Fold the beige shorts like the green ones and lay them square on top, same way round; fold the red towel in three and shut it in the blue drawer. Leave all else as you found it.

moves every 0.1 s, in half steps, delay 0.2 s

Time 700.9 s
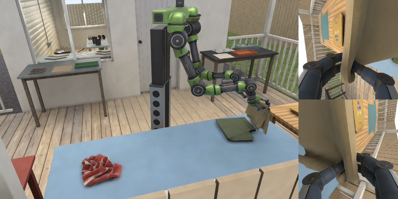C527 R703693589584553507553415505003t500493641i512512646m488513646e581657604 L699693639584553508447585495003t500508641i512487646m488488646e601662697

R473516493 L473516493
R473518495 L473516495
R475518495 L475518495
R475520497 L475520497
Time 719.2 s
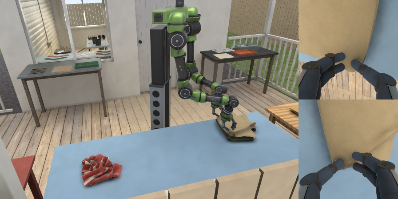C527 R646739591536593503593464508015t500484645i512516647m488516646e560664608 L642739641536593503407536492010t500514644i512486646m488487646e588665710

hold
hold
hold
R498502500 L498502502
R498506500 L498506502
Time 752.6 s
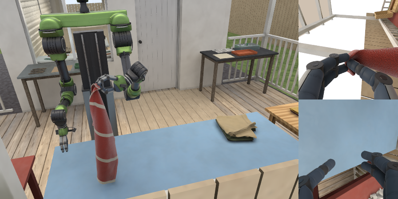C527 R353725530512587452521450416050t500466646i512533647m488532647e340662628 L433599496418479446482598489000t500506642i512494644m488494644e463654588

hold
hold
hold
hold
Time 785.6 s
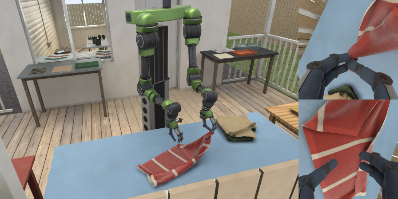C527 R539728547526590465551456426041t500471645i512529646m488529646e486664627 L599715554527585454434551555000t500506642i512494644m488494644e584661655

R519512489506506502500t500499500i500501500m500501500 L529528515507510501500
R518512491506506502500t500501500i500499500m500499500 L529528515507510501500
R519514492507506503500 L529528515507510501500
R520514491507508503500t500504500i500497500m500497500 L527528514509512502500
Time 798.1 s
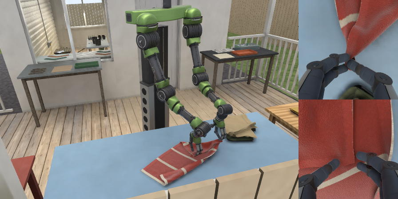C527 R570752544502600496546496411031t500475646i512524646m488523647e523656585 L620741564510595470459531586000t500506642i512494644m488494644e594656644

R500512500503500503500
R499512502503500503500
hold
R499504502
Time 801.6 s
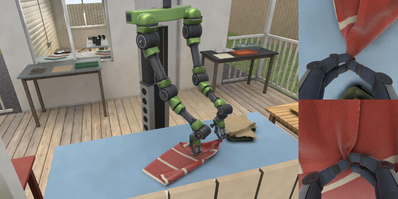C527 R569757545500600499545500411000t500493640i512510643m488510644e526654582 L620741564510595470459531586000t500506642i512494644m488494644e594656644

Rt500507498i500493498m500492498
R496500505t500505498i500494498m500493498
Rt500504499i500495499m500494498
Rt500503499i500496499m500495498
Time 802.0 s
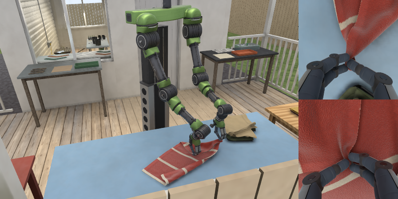C527 R569757546500600499545499411000t500493641i512509644m488509645e525655583 L620741564510595470459531586000t500506642i512494644m488494644e594656644

Rt500501500i500497499m500496499
Rt500500501i500498500m500498500
Rt500499501i500499500
Rt500498502m500499500
Rt500501501i500497500m500497499
Rt500503499i500496499m500495498
Rt500508496i500492497m500491496
Rt500509496i500491497m500490496
Rt500515492i500486494m500485493
Rt500518490i500484492m500483492
Ri500484492
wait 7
R499492504497500497500
R498486506495500496500
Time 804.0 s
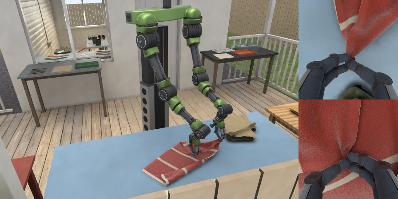C527 R569757546500600499545500411000t500494642i512508645m488508645e525655583 L620741564510595470459531586000t500506642i512494644m488494644e594656644

R498478506491500495500
R498474506489502494500i500484493
R496472505489502494500m500484492
R498472506488502493500
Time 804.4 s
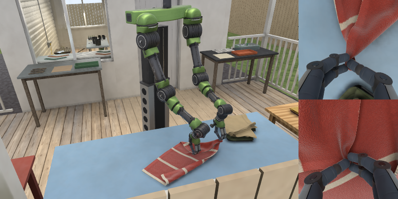C527 R569755546502600497545496411000t500494642i512507644m488507645e522657586 L620741564510595470459531586000t500506642i512494644m488494644e594656644

R499470504488502493500
R499470504488502493500t500518490m500483492
R499472504489502494500
R496472505489502494500
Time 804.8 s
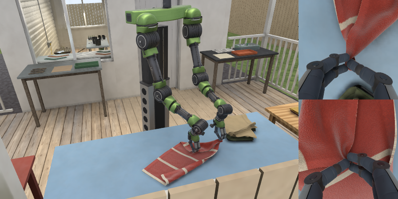C527 R569751547505600491544490411000t500494642i512506645m488507645e517660592 L619741564510595470459531586000t500506642i512494644m488494644e594656644

R499472504488502496500
R496474505488502496500
R499480504491502495500i500485492
R497488503
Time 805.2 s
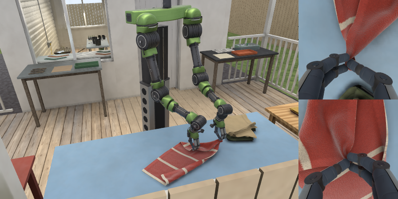C527 R569746547508599485543483411000t500495642i512506645m488507645e512662596 L620741564510595470459531586000t500506642i512494644m488494644e594656644

hold
hold
hold
hold
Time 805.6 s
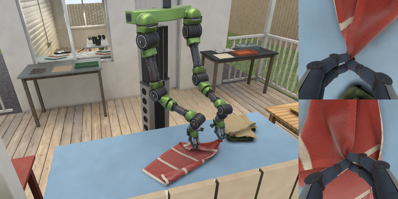C527 R569744547510598482542480411000t500495642i512506645m488507645e510663599 L620741564510595470459531586000t500506642i512494644m488494644e594656644

R499490502497500500500 L497492503498500499500
R497480500494500498500 L498482506497500497500
R498464499488500496500 L497470507494500495500
R498452496483500492500 L495460509491500492500
R498438493478500490500 L495448509486500492500
R495430491473500489500 L494440511483500489500
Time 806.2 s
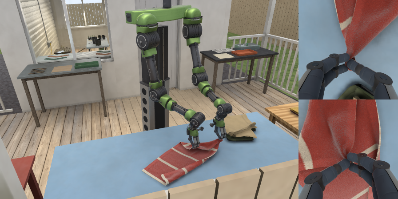C527 R569742547510597480541477412000t500495642i512506645m488507645e508663600 L619740565511595469459532585000t500506642i512494644m488494644e593657646

R496422489472500487500 L495432509482500488500
R497420487472500487500 L495430509482498488500
R497418487472500487500 L495428506482498488500
R498418486472500487500 L496426505482498488500
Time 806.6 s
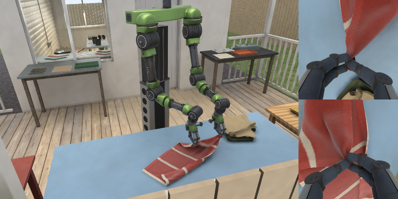C527 R568732545516593468540464416000t500495642i512506645m488507645e503665606 L619731566516591462461541583000t500506642i512494644m488494644e590660654

R497418485472498487500 L496424502480496487500
R497418485474496487500 L496422502479496488500
R498418483474494487500 L497422500477494487500
R498418483474494487500 L497422500477494487500
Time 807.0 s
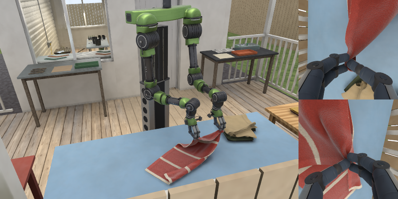C527 R568722543521587456537451421000t500495642i512506645m488507645e497665611 L618722566521587455463550578000t500506642i512494644m488494644e587663661

R498418483474494487500 L498420496476494486500
R498420483477494487500 L497418495476494488500
R499420482477494487500 L498418493476494488500
R499420482477494487500 L498418493476494488500
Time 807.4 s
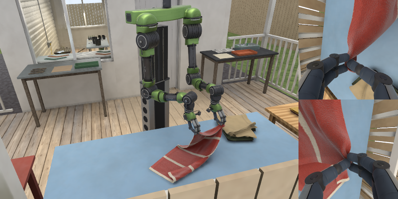C527 R568708539529578445536437431000t500496642i512506645m488507645e494665614 L618708565529578445465562570000t500506642i512494644m488494645e585664667

R499420479476494488500 L499418492476494486500
R499420479474494487500i500484492 L499418492476494486500
R501420480474494487500 L499418492476494486500
R501420480476496488500 L499418492476494488500
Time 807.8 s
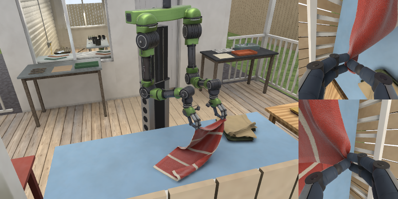C527 R568695536536569437533427440000t500496642i512506645m488507645e491665616 L618696564535569437467573560000t500506642i512494644m488494645e584664670

R504420480477496487500 L502418491476494488500
R505420478479496488500 L502420491479494488500
R508420478479496488500 L503420490480496487500
R508420478480496487500 L504420488480496487500
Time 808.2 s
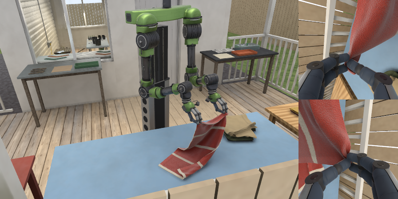C527 R569683533542558430530419450000t500496641i512506645m488507645e490665617 L618683562542558430470582550000t500506642i512494644m488494645e583665672

R510420478480496487500 L507420488480496487500
R512420479480496487500 L510420488480496487500
R515420478480494487500 L510420488480496487500
R516420477482494488500 L513420487482496488500
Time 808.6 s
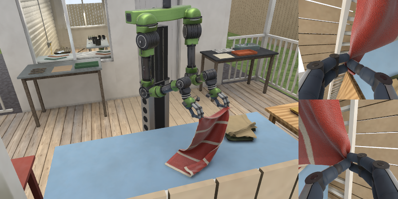C527 R570671529547548425525412460000t500496641i512506645m488507646e491665617 L619671560547547426475588540000t500506642i512494644m488494645e583665672

R519420477482496488500 L513422487482494488500
R519422477482496488500 L514422486482494488500
R520422478480496487500 L516422487480494487500
R520422478480496487500 L517422485480496487500
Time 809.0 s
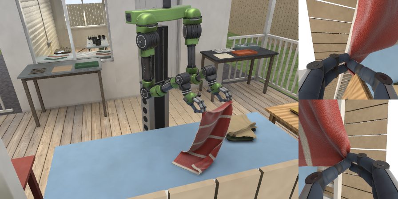C527 R573659525552537423520407469000t500496641i512506645m488507646e494665614 L621659558552537423480593531000t500506642i512494644m488494645e583664669

R521424481480496487500 L518424487480496487500
R522424482480496487500 L520426488482496488500
R524426483482496488500i500488494m500482491 L522426489482496488500
R527428483483496489500 L523426490483496489500
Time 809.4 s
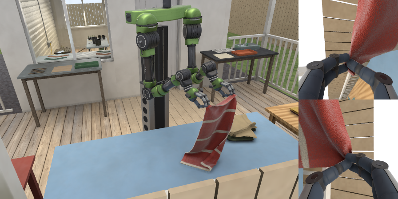C527 R576648521555527421515404478000t500498641i512503644m488507646e497665611 L624648555555527421485596522000t500506642i512494644m488494645e583664666

R531428484485496490500 L526428490486496489500
R534430484486496492500 L529430490486496489500
R537430486488498490500 L535430492486496489500
R541430487488498490500 L539432493488498490500
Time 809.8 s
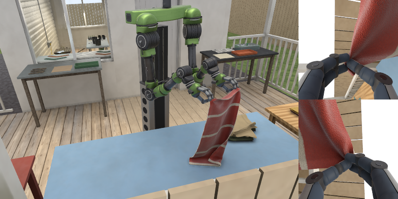C527 R580636518558515420509401488000t500498640i512502643m488507646e501665607 L628636553558515420491599512000t500506642i512494644m488494645e584663662

R546432491488498490500 L543430494486498492500
R550432492488496490500 L545432495488498490500
R555432493488496490500 L549432496486498492500i500515493
R555434493488498490500 L551436497488498490500
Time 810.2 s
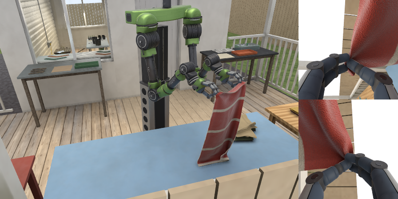C527 R585626516560508420505400494000t500498640i512502643m488507646e508664601 L633627551560507420496600506000t500506642i512494644m488494645e586662657

R551440495488498490500 L548440498488498490500
R547448496489498491500 L545448498489498491500
R538458497489498494500 L537458499491498492500
R528466500 L527468501
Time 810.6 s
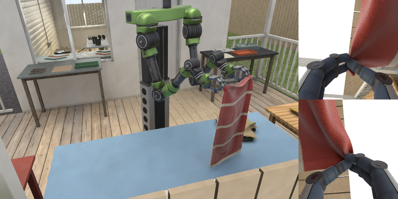C527 R595615514561499421499400501000t500498640i512502643m488507646e515661596 L641615550561498421501600499000t500506642i512494644m488494645e589660653

R517478501 L516478503495498496500
hold
hold
hold
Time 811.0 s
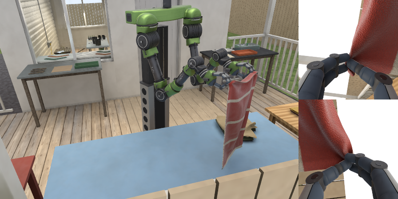C527 R600610513562494422496400505000t500498640i512502643m488507646e520660594 L646610550562494422504600495000t500506642i512494644m488494645e592659650

hold
hold
hold
hold
